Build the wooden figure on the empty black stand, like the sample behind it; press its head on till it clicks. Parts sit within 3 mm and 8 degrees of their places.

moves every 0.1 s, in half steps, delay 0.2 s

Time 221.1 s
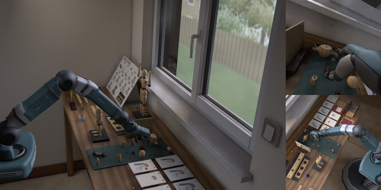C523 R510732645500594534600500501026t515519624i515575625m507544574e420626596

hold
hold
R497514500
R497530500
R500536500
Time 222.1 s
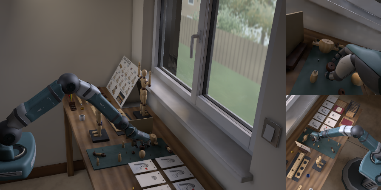C523 R510739645500594534600499501026t515519624i515575625m507544574e423630597

Rt500505500i500495500
hold
Ri500495500
Rt500503500i500495500
Rt500503500i500495500
Rt500503500i500494500
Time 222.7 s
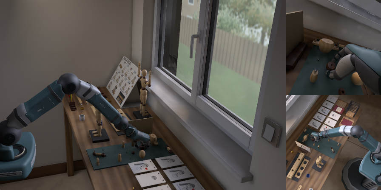C523 R510739645501594534600499501019t515523624i515571625m507544574e423630597

Rt500502500i500497499
Rt501506499i501494498m500500498
Rt501510498i502490497m500500497
Rm500500497
Rt501511498i501490498m500500497
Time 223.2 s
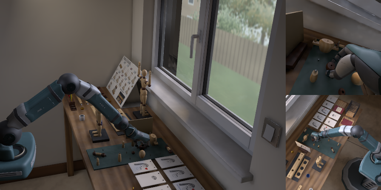C523 R510739645501594534600499500017t515523624i515567625m507544574e423630597

Rm500500497
Rm500500497
Rm500500497
hold
R494484502m500500497
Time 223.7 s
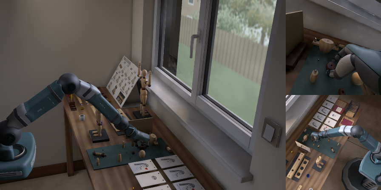C523 R510739645501594534600499501016t515524624i515567625m507544568e423630597

R484454508500498500500
R467426517500494500500m500500497
R452410524500492500500
R443406529500492500500
R440404531500490500500m500501499
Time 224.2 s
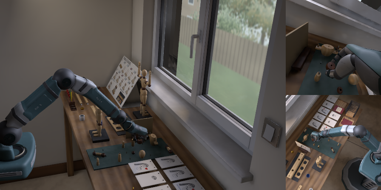C523 R505728647500594534600499503016t515524624i515567625m507544564e418624596

R439404533500490500500
R439406533498490501500
R440406531498490501500
R440404534500490500500
R439404533500490500500
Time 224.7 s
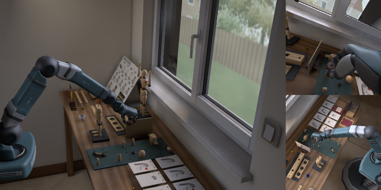C523 R490704655497594534599499512016t515524624i515567625m507545563e401609592

R439404533498488501500
R439406533498488501500
R439406536500488500500
R433410538501488502500
R428414539501486502500
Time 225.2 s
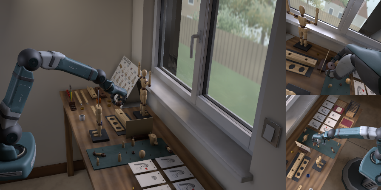C523 R474679662494594533598499522016t515524624i515567625m507545563e385600586

R422426541500484500500
R412446547498480501500
R413474546498482501500
R428504539501486502500
R454518526501490502500
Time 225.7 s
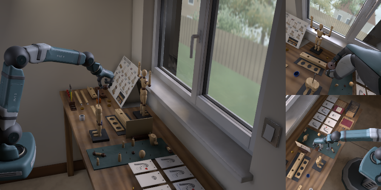C523 R454660673489594532593499536016t515524624i515567625m507545563e374597581

R477512514
R491504505500498500500
hold
hold
hold
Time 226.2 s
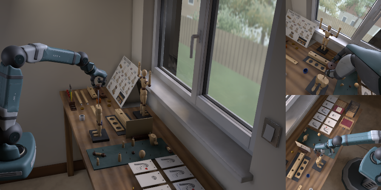C523 R446662677487594531591499541016t515524624i515567625m507545563e371596580

R501500502
R501504502
R500508500
R500512500
R500512500
R500512500
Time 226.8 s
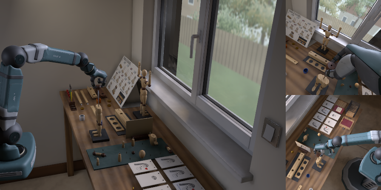C523 R446663677487594532591499541016t515524624i515567625m507545563e371596581

R500512500
R500510497
Rt500511497
R500500500
hold
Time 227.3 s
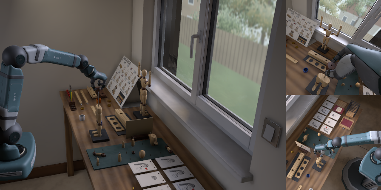C523 R446666677487594531591499541016t515524624i515567625m507545563e372596581

hold
R500520500
R500542500
R500558500
R500564500
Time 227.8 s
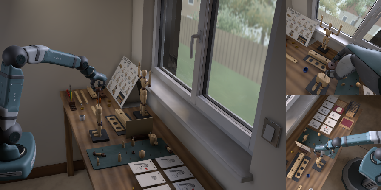C523 R446669677487594532591499541016t515525624i515567625m507545563e372596582

R502566499
R502564499
R502560499
R499552498
R500530500
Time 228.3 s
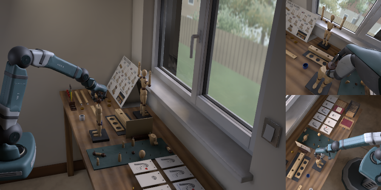C523 R446685677487594531591499541016t515525624i515567625m507545563e376598586

R500512500
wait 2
R500500500t500508498i501492498
R500498500t500503500i500497500
Rt500499500i500501500
Rt500497500i500503500
Rt500495500i500505500
R505498496t501490500i501512500m500499505
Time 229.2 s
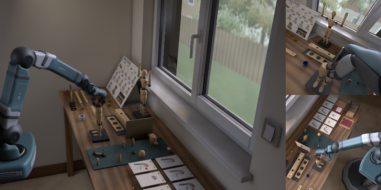C523 R446691677487594532591499541018t514524624i515568626m507545563e378599588

R518492477499504498500t501493500i501509499m500498507
R536488459497508497500i500505499m500498507
R565492459493506495500m499500506
R590500474488502492500m499501504
R602518482485498492500m500501503
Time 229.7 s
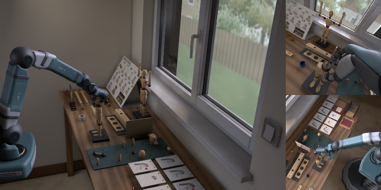C523 R450689673488594531592498539031t515515624i516579625m507543569e378598586

R604530484485496492500t500501500
R600538482485496492500m500500501
R595546483488494492500
R594550484488494492500
R594552484488494492500
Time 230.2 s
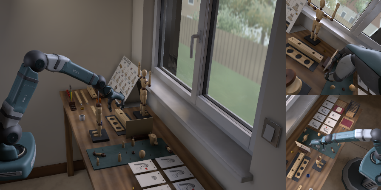C523 R472693668494598521591497540031t515515624i515579625m506544574e391604593

R594554484488494492500
R591556484486492493500
R589556485488492495500
R589556485489492493500
R589558485489492493500
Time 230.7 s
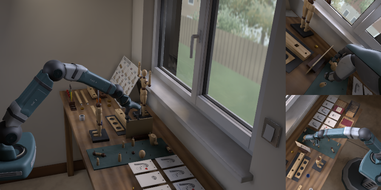C523 R499708664499600507588497547031t515515624i515579625m506543574e409617600

R587556485488492495500
R576548488491492495500
R560536491492494494500
R536520493495496497500
hold
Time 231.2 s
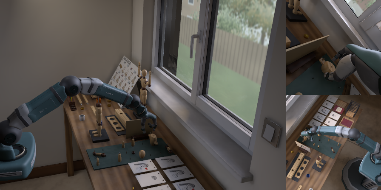C523 R521723660503600497585499553031t515515624i515579625m506543574e425637604

hold
hold
R499516498
R499530498
R499538498
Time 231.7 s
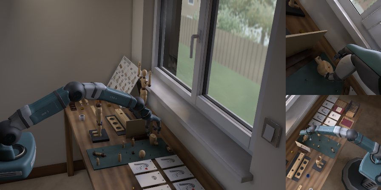C523 R526725659504600494584500555031t515515624i515579625m506543574e428643604

R500532500
R500520500
hold
hold
hold
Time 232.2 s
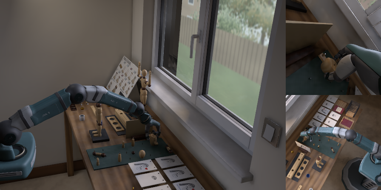C523 R526733659504600494584500555031t515515624i515579625m506543574e429646605

Rt500505500i500495500
hold
hold
Rt500504500i500496500
hold
Rt500503500i500496500
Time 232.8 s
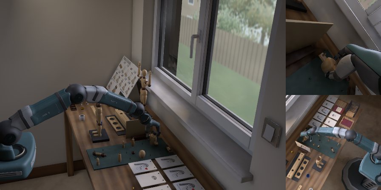C523 R525733659504600494584499555024t515520624i515574625m506543574e429646605

Rt500503500
Rt500499500i500500501
Rt500505499i501495499m500500499
Rt501511498i502489498m500500497
Rt501515497i502485497
Ri501487497m500500497
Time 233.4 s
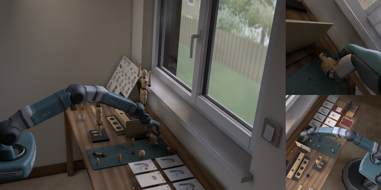C523 R525733659504600494584499555021t515522624i515572626m506543574e429646605

Rt501515497i501485497m500500497
Ri501485496m500500497
Rt501516496m500500497
Rm500500497
hold
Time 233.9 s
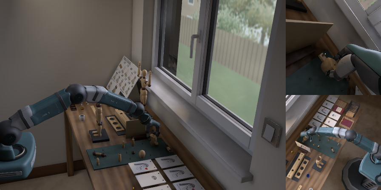C523 R525733659504600494584499555018t515524624i515570625m506544569e429646605

R500482500m500500497
R500450500
R484422503502498499500
R456410510500496500500m500501498
R435410515500494500500
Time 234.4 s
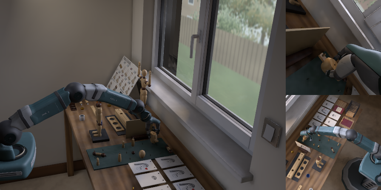C523 R525726659504600495584499555018t515524624i515570625m506544564e428644604

R428412516500492500500
R428414516500492500500
R426414517498492501500
R426412517498492501500
R426412517498490501500
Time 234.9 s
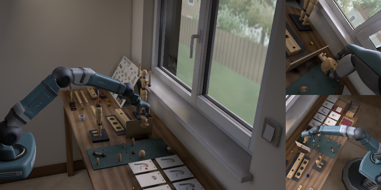C523 R509704663505600495580498560018t515524624i515570625m506545563e415624602

R426412517498490501500
R424414519498490501500
R427414519500490500500
R427414519500490500500
R424414519501490502500
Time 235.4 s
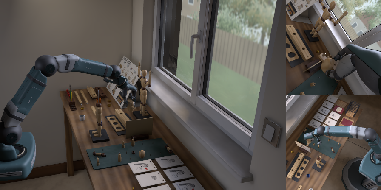C523 R489681667506600495574499567018t515524624i515570625m506545563e400610597

R420418520500490503500
R417422519498488501500
R413428520500486500500
R406442524500484500500
R397462526498482501500
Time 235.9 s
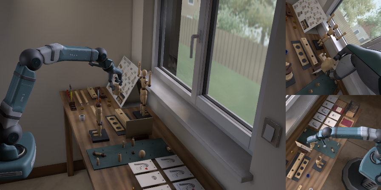C523 R469660671506600496567499574018t515524624i515570625m506545563e386601591

R406486524498484501500
R424510519501488502500
R451518513501492502500
R475512508
hold
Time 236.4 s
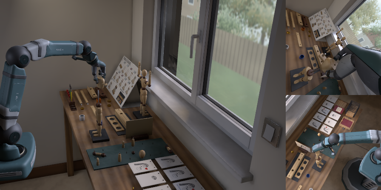C523 R447655676507600497557499582018t515524624i515570625m506545563e374597585

hold
hold
R500502500
R500508500
R500510500
R498510501
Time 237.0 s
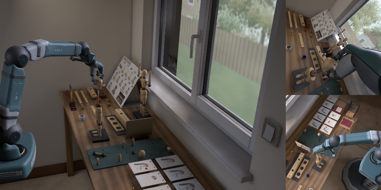C523 R445656677506600497556499583018t515524624i515570625m506545563e373597584

R500512500
R500512500
R500510500
R500506500
hold
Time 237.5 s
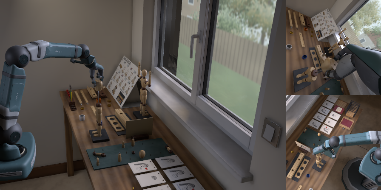C523 R445659677506600497556499583018t515524624i515570625m506545563e373597585

hold
hold
R500516497505510506500
R500534497510522512500
R503546497514530517500
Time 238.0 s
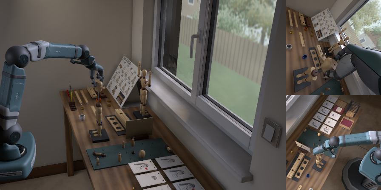C523 R445660677506600497557499582018t515524624i515570625m506545563e374597585

R505550496518536519500
R503552495521538519500
R503552495523538518500
R502546496520532515500
R502540496517526512500
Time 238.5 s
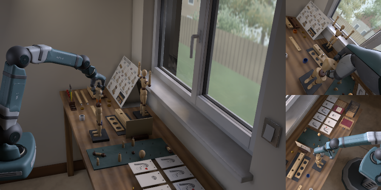C523 R446672677491599513579499562018t515524624i515570625m506545563e374597585

R500524497511514507500
hold
R500500500500500500500
hold
Rt502512498i501489498
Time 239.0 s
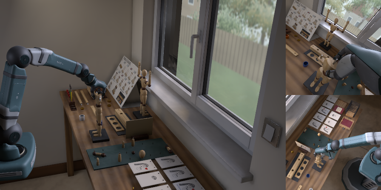C523 R446679677488596525587499549018t514524624i515570625m506545563e375597585

Rt501504499i501496499
Rt500499500i500501500
Rt500497500i500503500
Rt500495500i500505500
Rt500493500i500507500m500499505
